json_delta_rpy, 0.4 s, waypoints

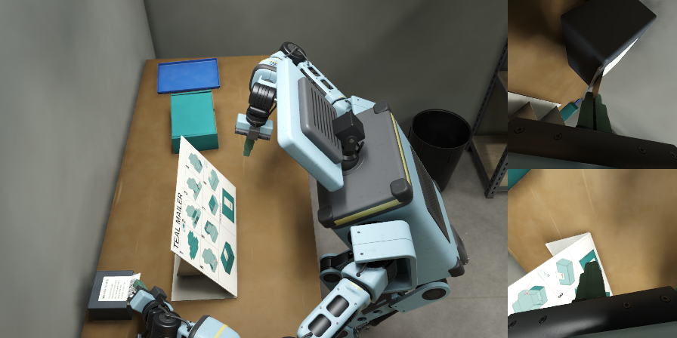R 420 -177 183, 26 17 -95, -96 5 -26, 0. L 711 254 96, 53 -78 -34, 57 3 82, 1. Base. Camera 332 948 1323, 4 -68 -74, -100 -2 -4

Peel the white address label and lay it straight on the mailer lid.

{"right": {"position": {"x": 0.0, "y": 0.0, "z": -0.1}}, "left": {"position": {"x": -1.9, "y": 0.1, "z": -4.4}, "rotation": {"roll": 0.2, "pitch": 0.6, "yaw": -0.2}, "grip": 0.00}, "base": {"forward": 0.0, "left": -0.1, "turn_left": 0.0}}
